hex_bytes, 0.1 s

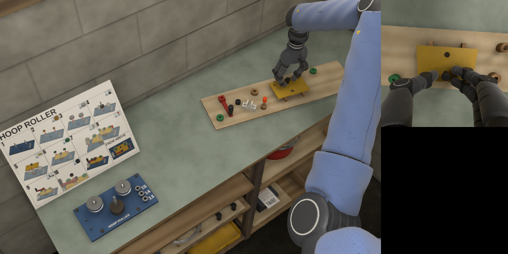R 381 1352 1305, 0 100 0, -94 0 -34, 28, tips 0 -25 176, 15 25 178, -15 26 177. Base. Camera 1407, -1 79 62, 100 2 0

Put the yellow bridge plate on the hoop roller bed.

800800800800800800E928008457E08007D07F08007CE7F0800800800
